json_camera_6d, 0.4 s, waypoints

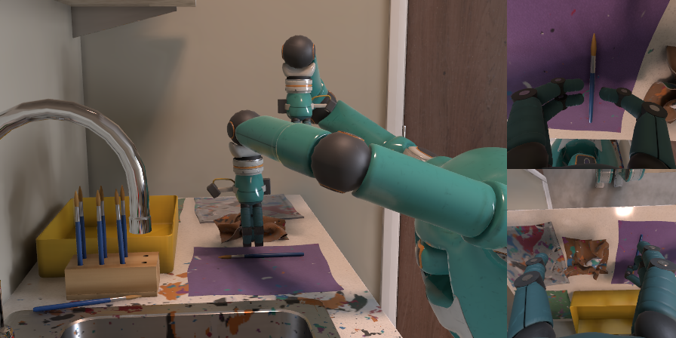R 102 -25 1407, 1 98 18, 11 18 -98, 126, tips 0 -75 146, 12 74 147, -12 74 147. L -3 151 1260, 5 98 19, -7 -19 98, 20, tips 0 19 130, 12 -18 130, -12 -17 131. Base. Camera 412, -1 -98 -18
{"right": {"position": [0.102, -0.025, 1.407], "rotation": [0.994, -0.034, 0.105, 0.109, 0.181, -0.977], "gripper": 0.126, "thumb": [0.000, -0.075, 0.146], "index": [0.012, 0.074, 0.147], "middle": [-0.012, 0.074, 0.147]}, "left": {"position": [-0.003, 0.151, 1.260], "rotation": [-0.996, 0.059, -0.064, -0.073, -0.187, 0.980], "gripper": 0.020, "thumb": [0.000, 0.019, 0.130], "index": [0.012, -0.018, 0.130], "middle": [-0.012, -0.017, 0.131]}, "base": [0.000, 0.000, 0.000]}

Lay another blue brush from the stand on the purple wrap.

{"right": {"position": [0.102, -0.025, 1.407], "rotation": [0.994, -0.034, 0.105, 0.109, 0.181, -0.977], "gripper": 0.126, "thumb": [0.000, -0.075, 0.146], "index": [0.012, 0.074, 0.147], "middle": [-0.012, 0.074, 0.147]}, "left": {"position": [-0.041, 0.121, 1.225], "rotation": [-0.913, -0.361, -0.188, -0.151, -0.129, 0.980], "gripper": 0.019, "thumb": [0.000, 0.019, 0.130], "index": [0.012, -0.018, 0.130], "middle": [-0.012, -0.017, 0.131]}, "base": [0.000, 0.000, 0.000]}
